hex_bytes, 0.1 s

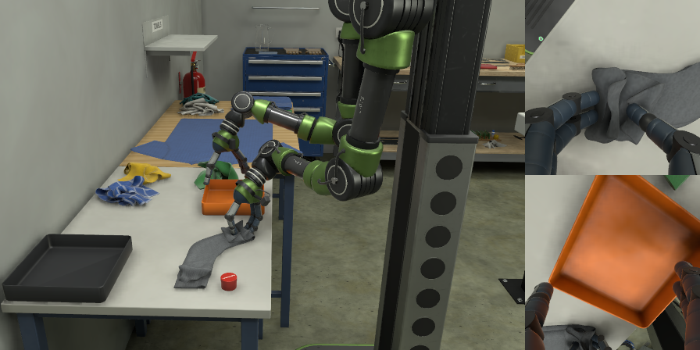R -111 580 1458, 0 100 0, 80 -1 60, 126, tips 0 -75 145, 12 74 147, -12 74 146. L -56 665 1246, -18 97 -14, -78 -23 -58, 29, tips 0 24 145, 12 -22 146, -12 -22 146. Base. Camera 686, 0 37 93, 100 -1 0

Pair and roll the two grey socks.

8008008008008008000008008008008008008008008008007FF80F8057D38067FFD688007EF800800811800800800800800800800
